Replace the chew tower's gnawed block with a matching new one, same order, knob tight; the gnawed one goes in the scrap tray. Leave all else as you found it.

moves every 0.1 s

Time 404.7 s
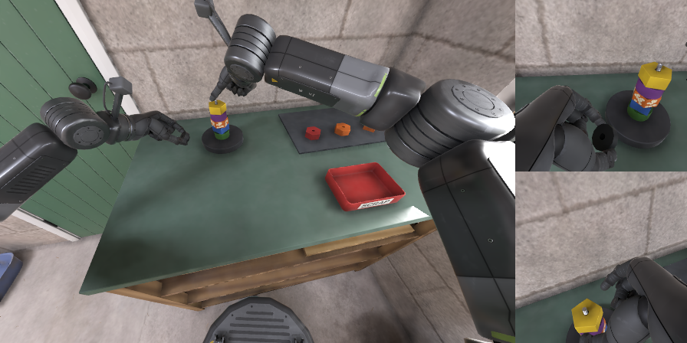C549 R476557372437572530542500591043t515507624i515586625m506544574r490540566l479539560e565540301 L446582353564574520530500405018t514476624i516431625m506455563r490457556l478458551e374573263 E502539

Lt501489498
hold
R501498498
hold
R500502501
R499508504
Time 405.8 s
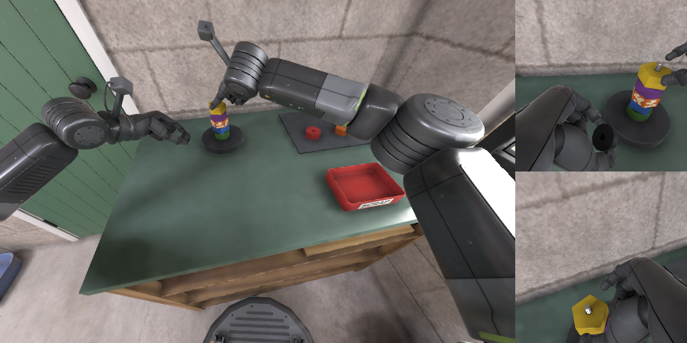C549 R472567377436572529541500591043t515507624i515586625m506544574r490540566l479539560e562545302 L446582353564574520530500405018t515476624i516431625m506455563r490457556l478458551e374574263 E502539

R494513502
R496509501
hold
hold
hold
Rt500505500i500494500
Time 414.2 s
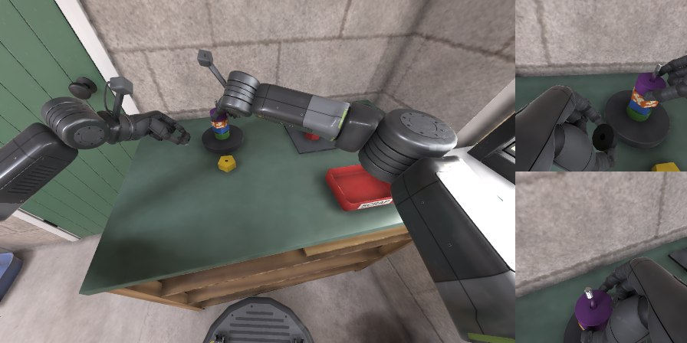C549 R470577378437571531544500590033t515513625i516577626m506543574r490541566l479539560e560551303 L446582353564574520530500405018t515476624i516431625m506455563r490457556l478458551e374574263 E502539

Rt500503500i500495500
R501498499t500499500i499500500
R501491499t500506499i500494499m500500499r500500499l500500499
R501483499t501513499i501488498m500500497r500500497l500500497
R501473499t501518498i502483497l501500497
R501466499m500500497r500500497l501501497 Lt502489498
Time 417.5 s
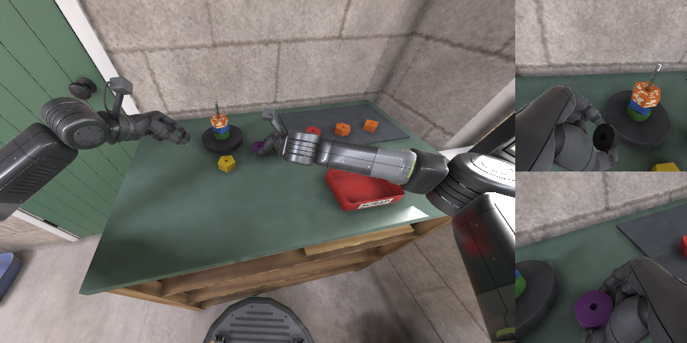C549 R503601363438572530544500590032t515513624i515576626m506544563r490542556l478541551e595566293 L446582353564574520530500405018t516476624i516431625m506455563r490457556l478458551e373574263 E502539

R501498499t500499500i500502500
R503493498t500498500i500502500
R506485497t500498500i500502500
R507474495t500493500i500508500m500499504r500500503l500499503e507483498
R505465494t501495500i500508500m500500506r500499504
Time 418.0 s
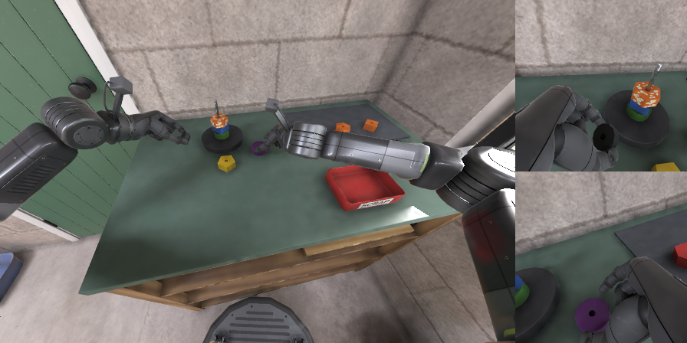C549 R505593362438572531544500590040t515509625i515582626m506544565r490542558l478541552e596562292 L446581352564574520530500405018t516476624i516431625m506455563r490457556l478458551e373573263 E502539

R492463496499505498500m500500507r501497504l501498506
R476463499498509497500m500500506r500499505l501499504
R463465500498511496500m500499505r500500504l500500502 Lt499489498
R460468502497512496500r500501503l500500502
R460471504497512496500m500500502r500500502
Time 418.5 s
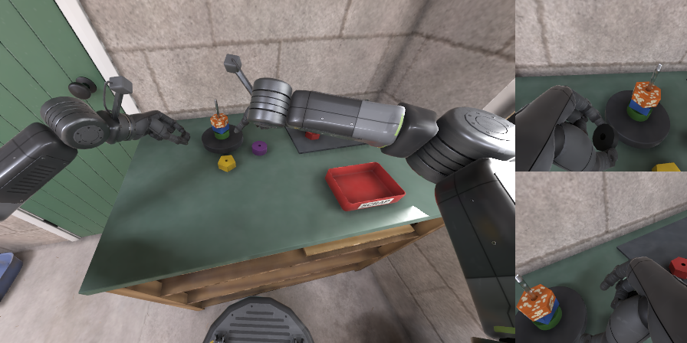C549 R490575363448577537559501581043t516507624i515586625m506543573r490541564l478539557e579549300 L446581352564574520530500405018t515476624i516431625m506455563r490457556l478458551e374574263 E502539

R462474506498511497500r500500502
R465481511499507498500l501500501
R470488515500503499500r500500501l501500501
R479495514
R487497510l500500501e481494498
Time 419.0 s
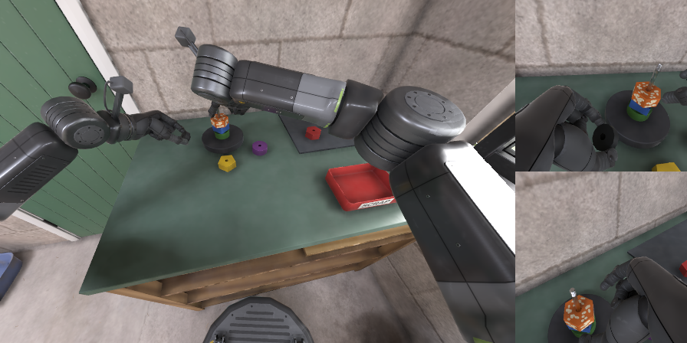C549 R475569369454579540566500575043t516507624i515586625m506543574r490541566l479539559e554542302 L446581352564574520530500405018t515476624i516431625m506455563r490457556l478458551e374574263 E502539

R495498504e492494498
hold
R501500499
hold
hold
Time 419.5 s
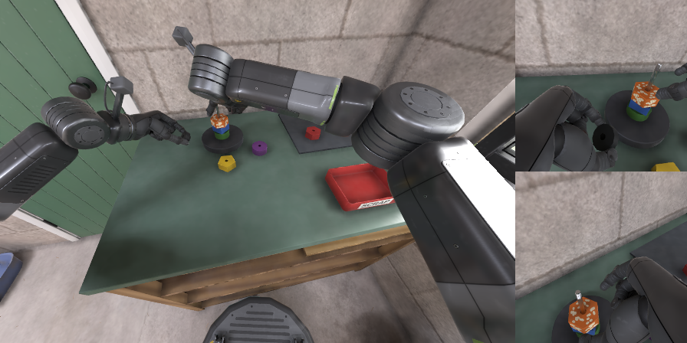C549 R473569370454579540566500575043t516507624i515586625m506543574r490541566l478539560e552541302 L446582352564574520530500405018t515476624i516431625m506455563r490457556l478458551e374574263 E502539

R500504501500503500500t500502500i500499500
R499509503500506500500t500504500i500496500
R498514506500508500500t500501500i500499500
R497517508501509500500t500505500i500495500
R496518508501506501500t499500500i500501500
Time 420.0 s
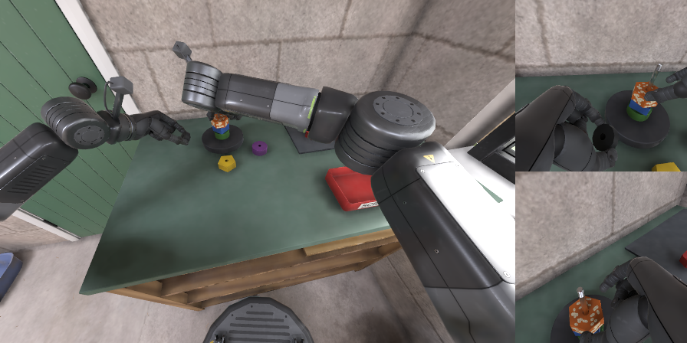C549 R472576374459579546574500567037t516510624i515582626m506543574r490541566l478539560e546544302 L446582353564574520530500405018t515476624i516431625m506455563r490457556l478458551e374574263 E502539

R495517507
R495516506500501500500
R496513505
R498507502 Lt502489497i501511497
hold
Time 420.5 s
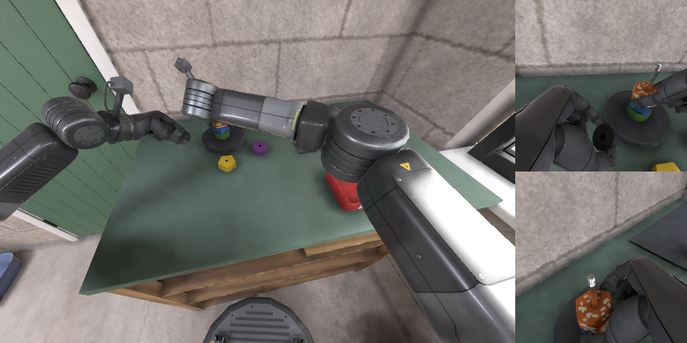C549 R470583377459579546575500566040t515509624i515584625m506543574r490541566l478539560e541548301 L446582352564574520530500405018t516476624i515431625m506455563r490457556l478458551e374574263 E502539

hold
hold
Rt501502500i500498500 Lt499489498
R501498499t501504500i500495500
Rt500504500
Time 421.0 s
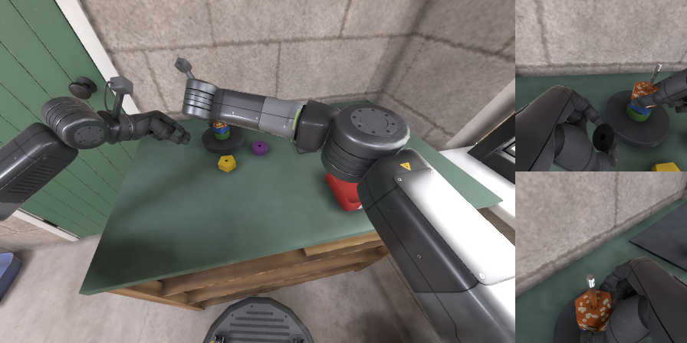C549 R470583377459579546575500566035t515512624i515581626m506543574r490541566l478539560e541548301 L446581352564574520530500405018t516476624i515432625m506455563r490457556l478458551e374574263 E502539

Rt500504500i500495500
Rt500504500i500495500
Ri500495500
Rt500499500i500499500
R501498499t500506499i500494499m500500499r500500499l500500499
R501491499t501514498i501487498m500500497r500500497l501500497
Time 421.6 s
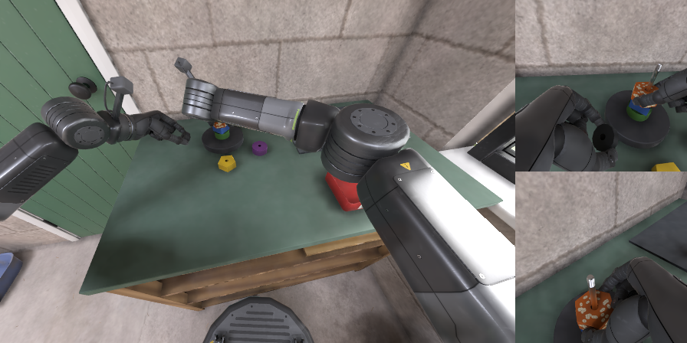C549 R470583377459579546575500566031t515514624i515577625m506544574r490541566l478539559e541548301 L446582352564574520530500405018t516476624i515432625m506455563r490457556l478458551e374574263 E502539

R501481499t501518497i502483497
R501471498m500500497r500500497l501501497
R501464498t501518497i502482496m500500497r500500497l501500498
R501460499m500500497l500500498
R502460499m500500497r500500497l500500498
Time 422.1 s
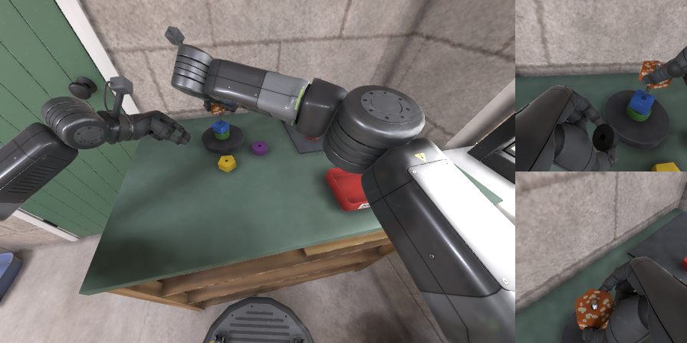C549 R470568377459579547575500566029t515516624i515575625m506544569r490540561l479540555e539540300 L446581352564574520530500405018t516476624i515432625m506455563r490457556l478458551e374574263 E502539

R504462497
R509466494m500500497r500501497l500501498
R524479487500499500500e527482500
R539492479m500500497r500501498l500501498e549487503
R548502475e557496503
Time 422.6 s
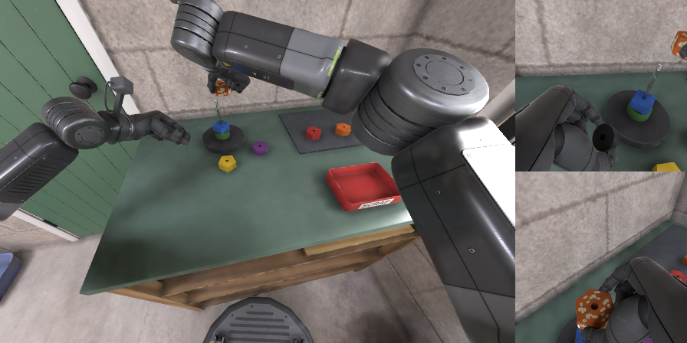C549 R479555372459579546575500566029t515516624i515575625m506544565r490541557l478541552e551531299 L446582353564574520530500405018t516476624i515432625m506455563r490457556l478458551e374574263 E502539

R550507474e558499499
R548509474500499500500m500501499r499501499l500501499e555503496
R549510473500498500500
R549512473
R549514474499498500500
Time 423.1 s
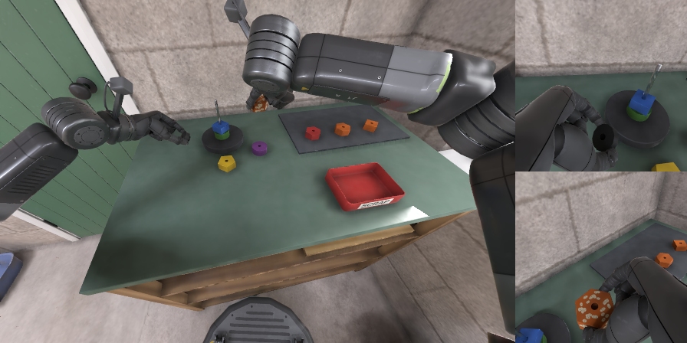C549 R504559358458578546574500568029t515516624i515575625m506545563r490542556l478542551e581533296 L446582353564574520530500405018t516476624i515432625m506455563r490457556l478458551e374574263 E502539

R548515474
R548515474499498500500
R548515474
R548515474e547518472
R548515474500499500500e546519467
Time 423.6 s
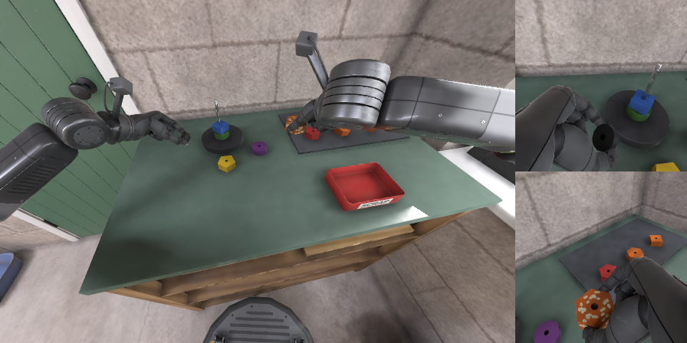C549 R529568345457578544572500570029t515516624i515575625m506545563r490542556l478542551e607540283 L446582353564574520530500405018t516476624i515432625m506455563r490457556l478458551e373574263 E502539

R548514474500498500500
R548514474
R547514475499498500500
R547515474
R546515475500498499500
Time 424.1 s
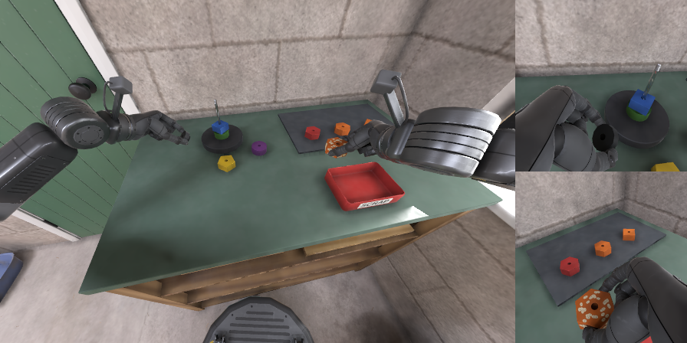C549 R554576331455578543569501572029t515516624i515575625m506545563r490542556l478542551e629549258 L446581353564574520530500405018t516476624i515432625m506455563r490457556l478458551e373574263 E502539

R541517478
R533520482500499500500
R521520488
R509517494
R502509498
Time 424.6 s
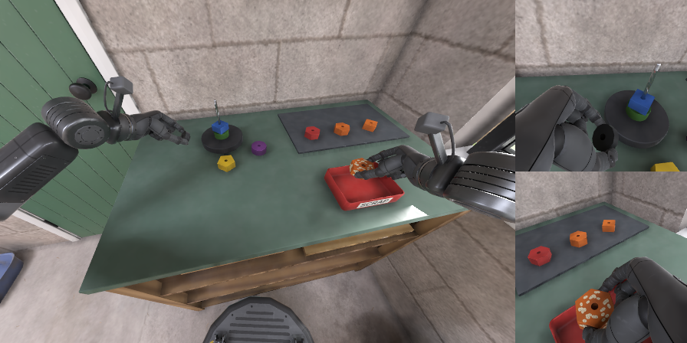C549 R569586324455579542568500573029t515516624i515575625m506545563r490542556l478542551e636555237 L446581353564574520530500405018t516476624i515432625m506455563r490457556l478458551e373574264 E502539

hold
hold
hold
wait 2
R499499500
hold
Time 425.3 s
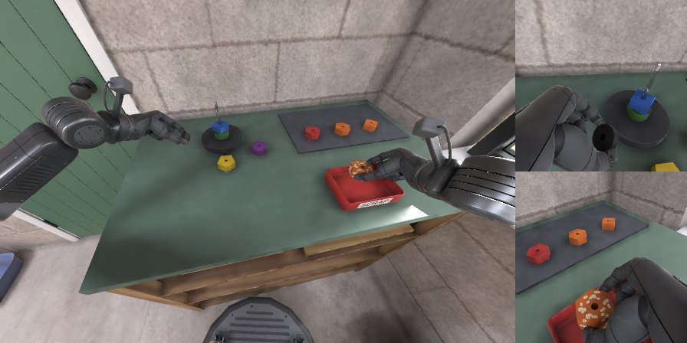C549 R569587323455579542568500573029t515516624i515575625m506545563r490542556l478542551e636555237 L446581353564574520530500405018t516476624i515432625m506455563r490457556l478458551e373574264 E502539

hold
hold
R501504499
R501511499
R501518498
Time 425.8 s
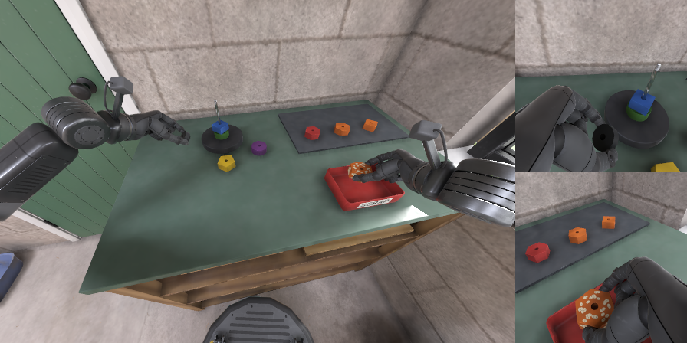C549 R569589324455579542568500573029t515516624i515575625m506545563r490542556l478542551e636556237 L446581353564574520530500405018t516476624i515432625m506455563r490457556l478458551e373574264 E502539

R500521498 Lt499488498
R500520499
R500516499
R500511499
R500507499
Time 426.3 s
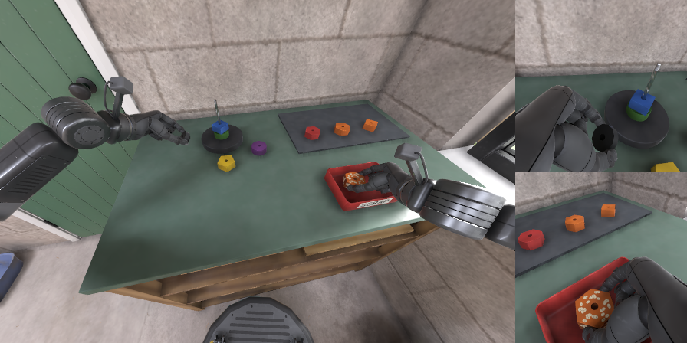C549 R569599323455579542568500573029t515516624i515575625m506545563r490542556l478542551e636558237 L446581353564574520530500405018t514476624i515432625m506455563r490457556l478458551e373574263 E502539

hold
R499500499
hold
hold
R501499499t501514498i501487498r500501500
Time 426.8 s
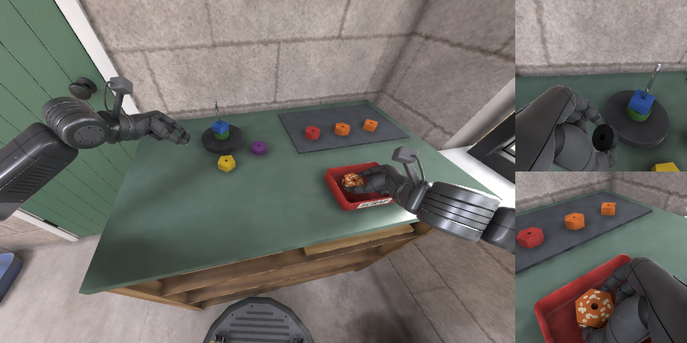C549 R569600323455579542568500573029t515516624i515575625m506545563r490542556l478542551e636559237 L446581353564574520530500405018t514476624i515432625m506455563r490457556l478458551e373574263 E502539

Rt500505500i500496500
Rt500499500i500501500r500499500
R500498500t500499500i500501500r500499500
R499491500t500498500i500501500
R499482500t500498500i500502500
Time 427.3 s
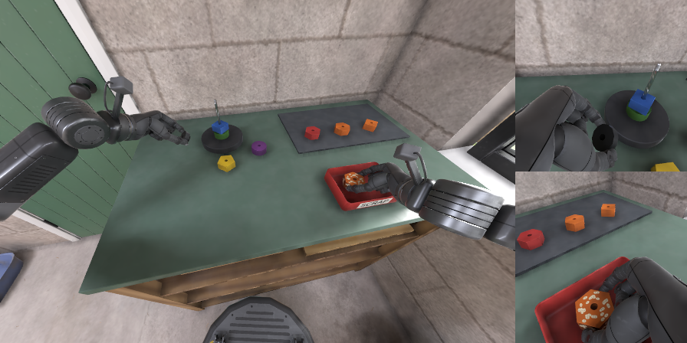C549 R569598323455579542568500573033t515513624i515578625m506545563r490542556l478542551e636558237 L446581353564574520530500405018t514476624i515432625m506455563r490457556l478458551e373574263 E502539

R500469501t500495500i500506500m500500502r500500501l500499501
R502461505t500497500m500499506r500498503e499488504
R506467521500501500500m500498507r500499506l501498505
R511479538501502501500m500499507l501499503
R513492548501502502500m500500505r500500503l501499506 Lt501488497i501510498
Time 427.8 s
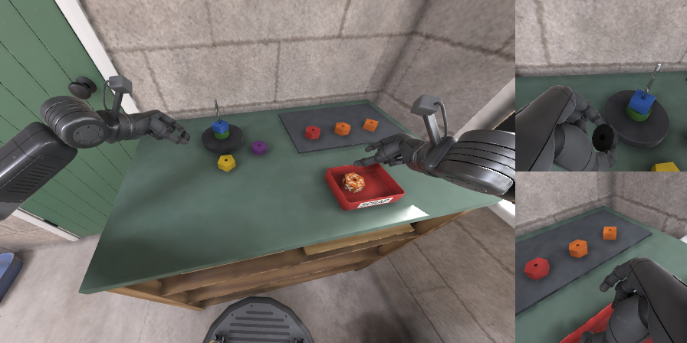C549 R572583335455578543569500572038t515510624i515583625m506543571r490541562l478540555e635554242 L446581353564574520530500405018t514476624i515431625m506455563r490457556l478458551e373574263 E502539

R514499551502502502500r500500502
R515502552503503502500m500501502r500500502l500499504
R515502551r500500502
R515502551502503501500m500500501r500500502
R515502551503503502500r500500502e485499530
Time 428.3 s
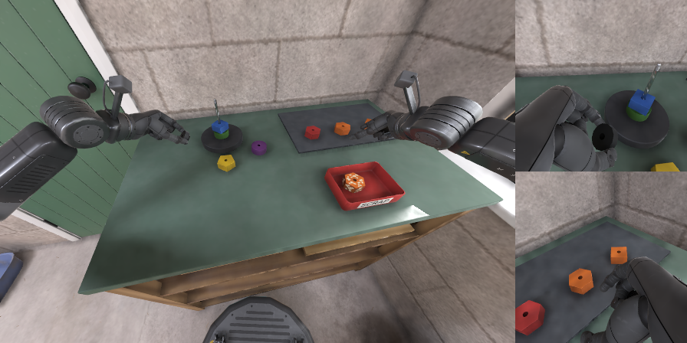C549 R580584363454575547572501569039t515510624i515583625m506544574r490540565l478539560e630554256 L446581353564574520530500405018t515475624i515431625m506455563r490457556l478458551e373574263 E502539

R514502547503503502500
R513501541
R509502530501502500500
R506501520
R503500509501501500500
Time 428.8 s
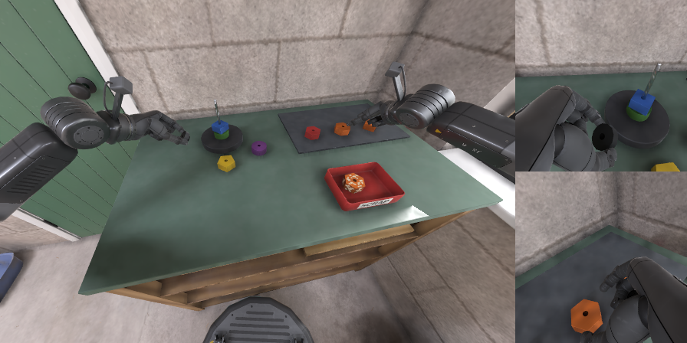C549 R585585380454574550574501567039t515510624i515583625m506544574r490540566l478539560e623554268 L446581353564574520530500405018t515475624i515431625m506455563r490457556l478458551e373574263 E502539

hold
hold
hold
R500506502t500499500i500502500
R499512505501501500500
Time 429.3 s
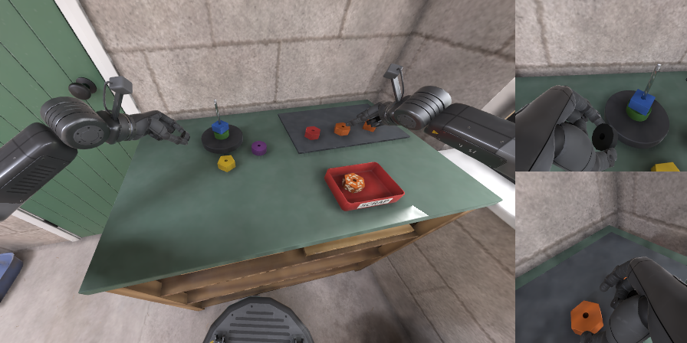C549 R585587382454573551575500567039t515509624i515584625m506543574r490540566l478539560e623555269 L446581353564574520530500405018t515475624i515431625m506455563r490457556l478458551e373574263 E502539

R497517506i500501500
R496519507501501500500
R495518507
R495516506
R495513505
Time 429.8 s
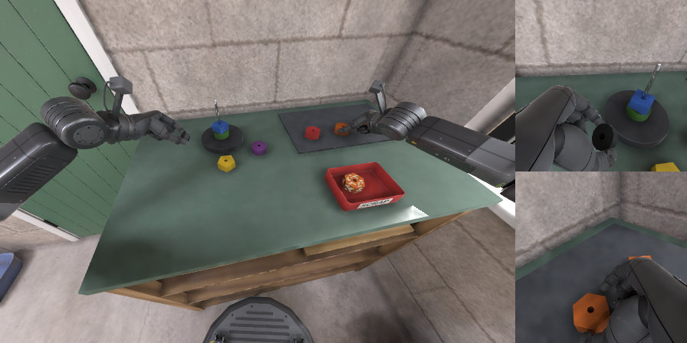C549 R583597386455573552575500566040t515509624i515585625m506543574r490540566l478539560e620559272 L446581353564574520530500405018t515475624i515431625m506455563r490457556l478458551e373574263 E502539

R496511504
R497506502
hold
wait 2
R501498499t500505500i500495500
Lt501490498i502512497
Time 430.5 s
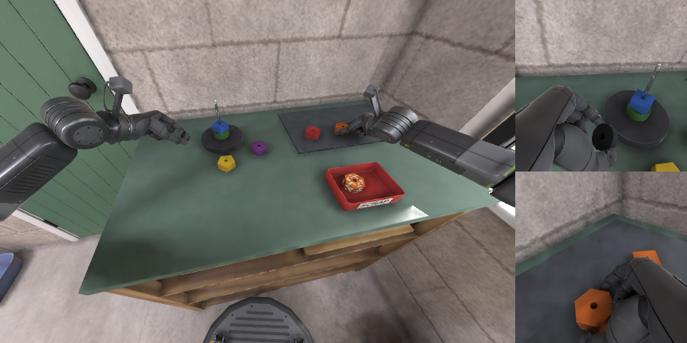C549 R582599387455573552575499566039t515510624i515584625m506543574r490540566l478539560e619561274 L446581353564574520530500405018t515475624i515431625m506455563r490457556l478458551e373574263 E502539

Ri500495500
Rt500504500i500495500
Ri500495500
Rt500503500i500495500
hold
R499498499t501510499i501491499m500500497r500500498l501501498
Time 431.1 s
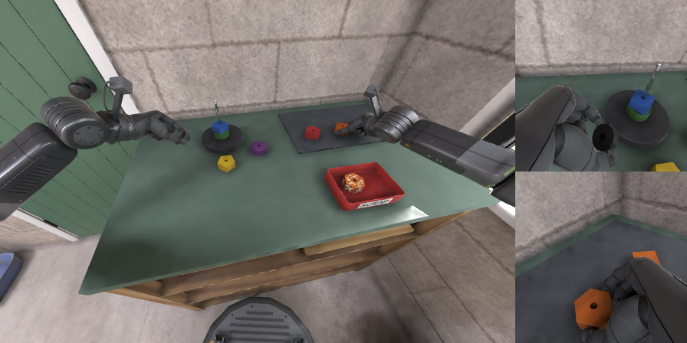C549 R582599387455573552575499566031t515514625i515577626m506543574r490540566l478539560e619561274 L446581353564574520530500405018t515476624i515431625m506455563r490457556l478458551e373574263 E502539

R499491499t501517497i501485497r500500497
R498482499t501517497i502484497m500500497r500500497l501501497
R492472498t501519497i502481496m500500497r500500497
R483466497m500500497r500500497l500500498
R468467497m500500497r500500497l500500498e490484511
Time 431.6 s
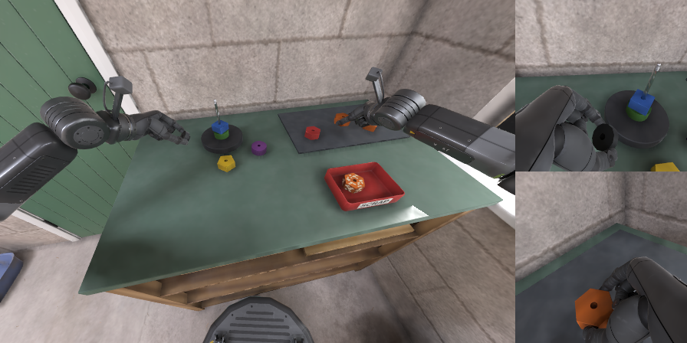C549 R577587386455573552575499566028t515516624i515576625m506544569r490540561l479540556e618557275 L446581353564574520530500405018t515476624i515431625m506455563r490457556l478458551e373574263 E502539

R457474496m500500497r500500497l500500498
R450478495
R450480495m500500497r500501497l500501498
R450480495
R451480494m500500497l500501498
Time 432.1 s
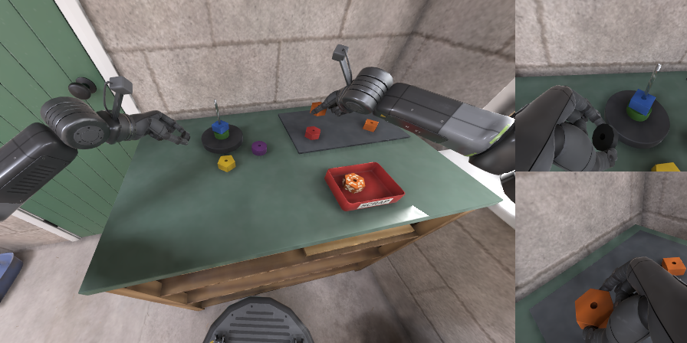C549 R551576384455573552575499566029t515516624i515576625m506544565r490541557l478541553e609551284 L446581352564574520530500405018t515476624i515431625m506455563r490457556l478458551e373574263 E502539

R450480494500500501500
R451481495m500501498r500501499l500501498
R451480495e467485518
R451481494
R451480494r499501499
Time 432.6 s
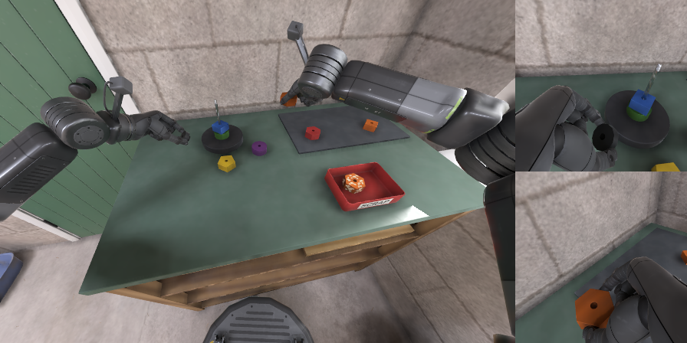C549 R524567382455573552575500566029t515516624i515576625m506545562r490542556l478542551e592544294 L446581353564574520530500405018t515476624i515431625m506455563r490457556l478458551e373574263 E502539

R451480494
R451480495
R452482495
R451484494
R450487494
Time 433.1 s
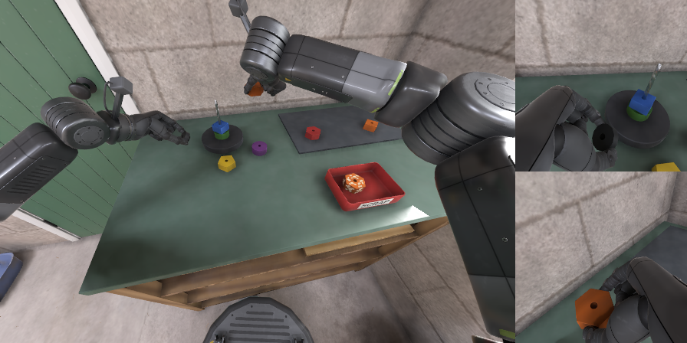C549 R497558380455573552575500566029t515516624i515576625m506545562r489543556l478542550e570537300 L446582352564574520530500405018t515476624i515431625m506455563r490457556l478458551e374574263 E502539

R449492494
R448496494
R454500494
R461502495
R474506496
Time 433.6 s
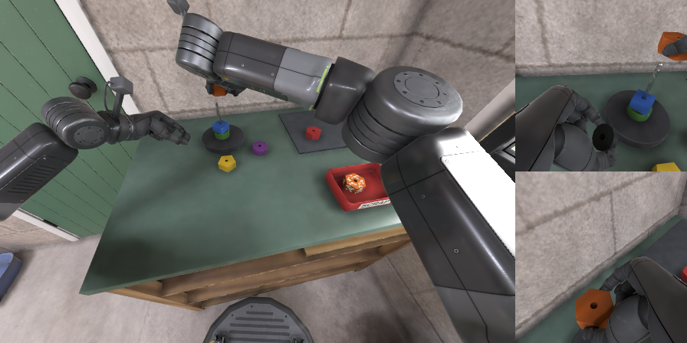C549 R472557378455573552575500566029t515516624i515576625m506545562r489543556l478542550e546536300 L446582352564574520530500405018t515476624i515431625m506455563r490457556l478458551e374574263 E502539

R487509498
R497506499
hold
hold
hold
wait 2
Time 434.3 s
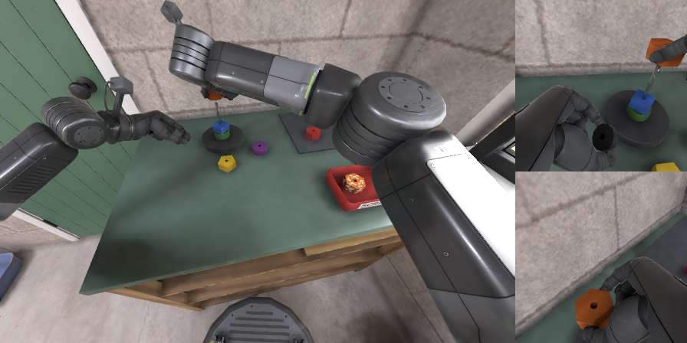C549 R470560378455572552575500566029t515516624i515576625m506545562r489543556l478542550e542537300 L446581352564574520530500405018t515476624i515431625m506455563r490457556l478458551e374574263 E502539

hold
R502499498
hold
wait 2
R502500499
R501502499
